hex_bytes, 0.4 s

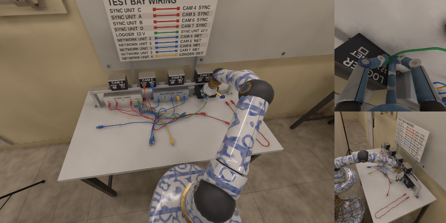R 270 672 702, -3 94 33, -95 7 -29, 6, tips 0 -13 147, 8 7 144, -4 8 144. Base. Head -8 50. Camera 1524, 0 77 64, 100 0 0

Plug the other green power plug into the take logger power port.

7A47F582C800800800CFF8008537A67997C177F8607C1775800800800800800
